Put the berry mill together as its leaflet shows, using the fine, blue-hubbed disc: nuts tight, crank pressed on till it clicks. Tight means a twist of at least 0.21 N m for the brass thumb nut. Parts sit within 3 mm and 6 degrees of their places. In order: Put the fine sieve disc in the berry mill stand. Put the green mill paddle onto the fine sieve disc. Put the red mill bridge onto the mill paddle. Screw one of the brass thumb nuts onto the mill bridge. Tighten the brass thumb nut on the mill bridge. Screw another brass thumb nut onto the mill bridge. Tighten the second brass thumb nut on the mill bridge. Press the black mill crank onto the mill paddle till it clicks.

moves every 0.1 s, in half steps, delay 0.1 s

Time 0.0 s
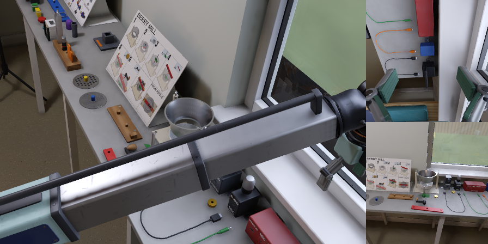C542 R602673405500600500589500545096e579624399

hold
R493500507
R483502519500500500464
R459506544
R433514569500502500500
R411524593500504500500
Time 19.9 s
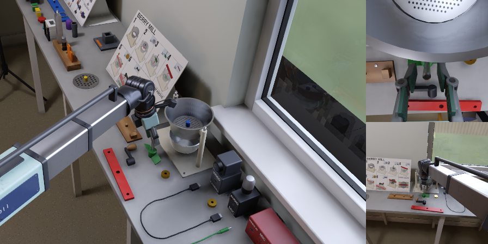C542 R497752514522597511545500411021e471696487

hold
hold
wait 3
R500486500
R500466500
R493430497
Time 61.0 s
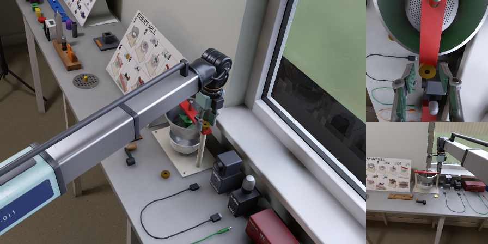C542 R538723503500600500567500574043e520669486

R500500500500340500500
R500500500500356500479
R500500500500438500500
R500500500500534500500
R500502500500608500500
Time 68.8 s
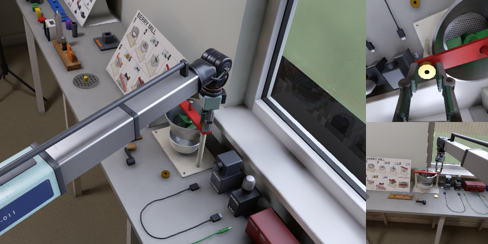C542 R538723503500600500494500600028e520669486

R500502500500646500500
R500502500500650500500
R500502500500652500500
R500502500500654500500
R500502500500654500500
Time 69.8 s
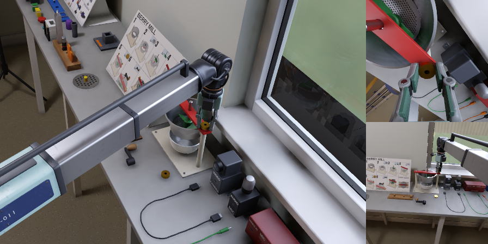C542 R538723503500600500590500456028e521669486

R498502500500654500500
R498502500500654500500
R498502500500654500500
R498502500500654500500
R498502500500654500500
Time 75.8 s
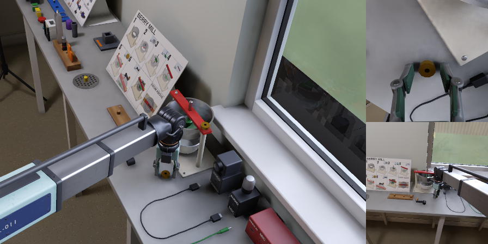C542 R510769490500600500599500489047e493709472

hold
R500500500500500500460
R500500500500500500460
R500500500500500500460
R500500500500500500460
R500500500500500500472
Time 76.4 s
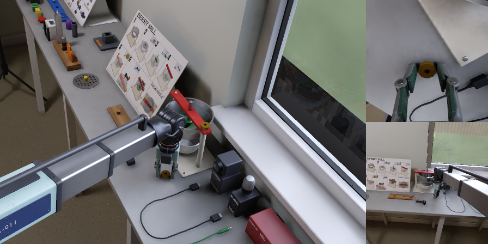C542 R510770490500600500599500490029e493709472

hold
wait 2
R500484500
R500464500
R500426500
R500392500500498500500
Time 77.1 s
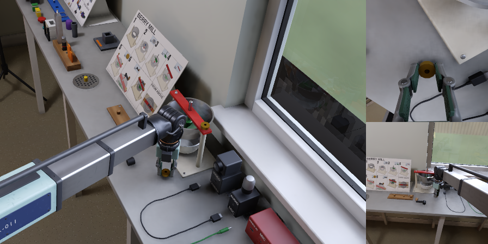C542 R510765490500600500599500490028e493705472

R501360504500490500500
R501342508500476500500
R501340520498440500500
R502346536498402500500
R504360558500374500500
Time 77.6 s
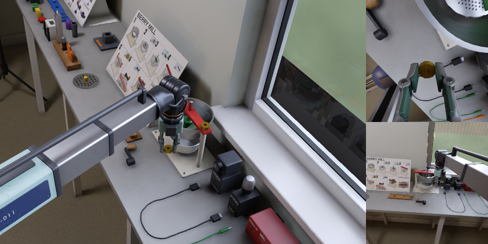C542 R510735493500600500599500517028e493679474

R508374580500362500500
R509394600500356500500
R510410616500356500500
R511430630500354500500
R512448638500354500500
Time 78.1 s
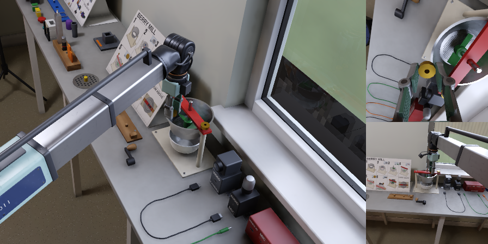C542 R512713513500600500540500592028e496660493

R511470644500354500500
R513492644500358500500
R512516636500374500500
R511534620502396500500
R507542586502430500500
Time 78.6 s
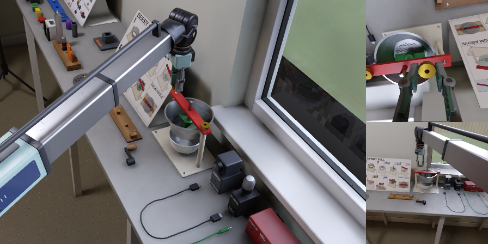C542 R514712541500600500450501587028e500658520

R503540552502460500500
R500528524
R499516508
hold
hold
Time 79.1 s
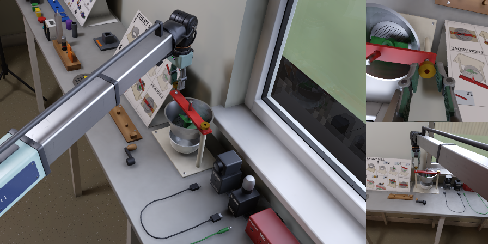C542 R515717547500600500436500577028e501663526

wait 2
R500504500
R500508500
R500510502
R500512502
R500512502
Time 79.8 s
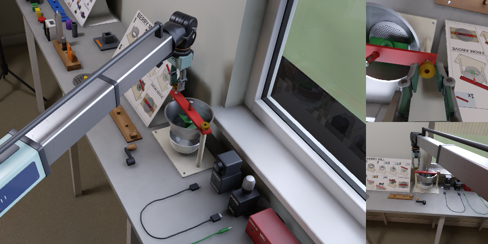C542 R515719547500600501436500577028e501665526

R500514500
R500512500
R500512500
R500512500
R500514500
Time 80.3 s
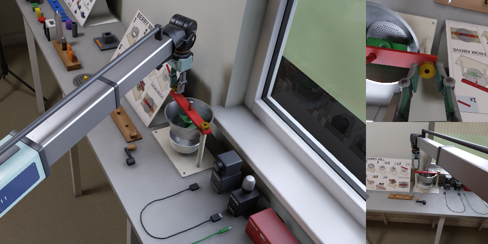C542 R515721548500600501436500577028e501667526

hold
hold
R500500500
hold
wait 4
R500500500500548500500
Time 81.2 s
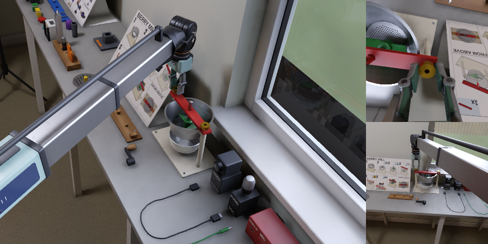C542 R515722547500600501436500577028e501668526

R500500500500598500500
R500500500500636500500
R500500500500648500500
R500500500500654500500
R500500500500656500500
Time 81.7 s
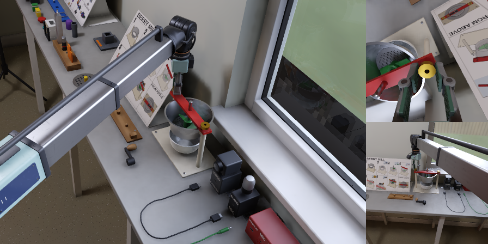C542 R515722547501600500514500599028e501668526

R498500500500656500500
R498500500500656500500
R500500500500656500500
R500500500500656500500
R500500502500656500500
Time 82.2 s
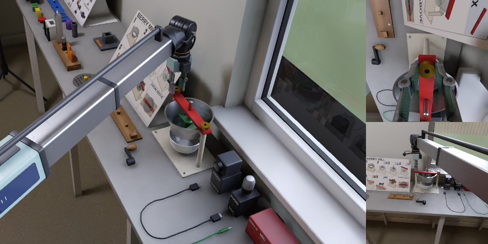C542 R515722547501600499594500533028e501668527

R500500502500656500500
R500500502500656500500
R500500502502656500500
R500500502502658500500
R500500502500658500500
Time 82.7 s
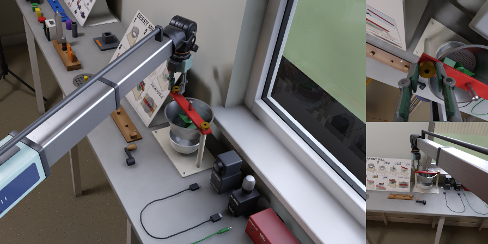C542 R514722547500600499573500432028e501668527

R500500502500658500500
R500500502500656500500
R500500500500656500500
R500500500500656500500
R502500500500656498500
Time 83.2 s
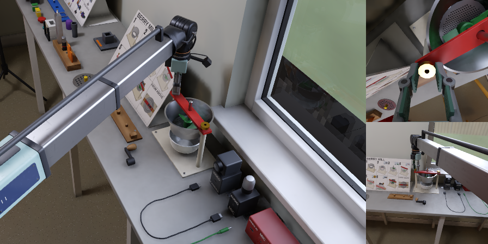C542 R514722547499600500473500404028e501668527

R500500500500656498500
R500500500500656500500
R500500500500656500500
R500500500500656500500
R500500500500648500500
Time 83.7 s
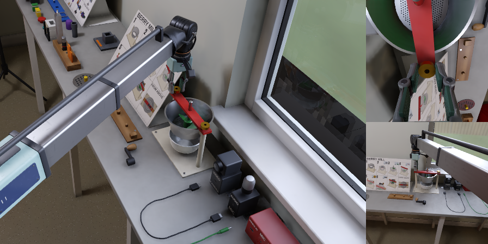C542 R515722548500600500402500479028e501668526

R500500500500608500500
R500500500500562500500
hold
hold
hold
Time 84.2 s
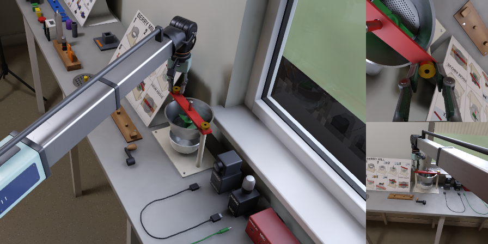C542 R515722548500600501404500527028e501668526

hold
hold
R500502500500452500514
R500502500500402500500
R500502500500362500500
R500500500500346500500
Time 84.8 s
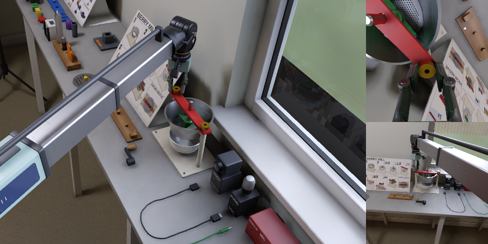C542 R515723548500600500400500496042e501668526

R500500498500342500500
R500498500500340500500
R500500500500340500500
R500500500500340500500
R500500500500340500500
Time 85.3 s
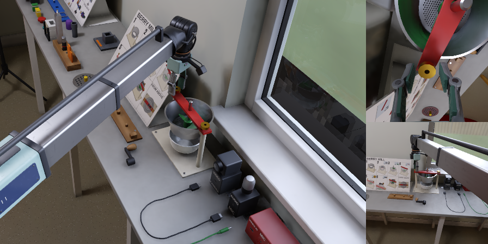C542 R515723547500600500458500409043e501668527

R500500500500340500500
R500500500500340500500
R500500500500338500500
R500500500500338500500
R500500500500340500500
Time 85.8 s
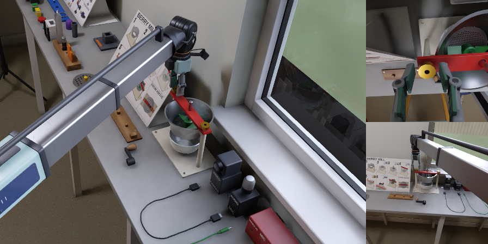C542 R515723547500600500564500423043e501668527

R500500500500340500500
R500500500500340500500
R500500500500340500500
R500500500500340500500
R500500500500340500500
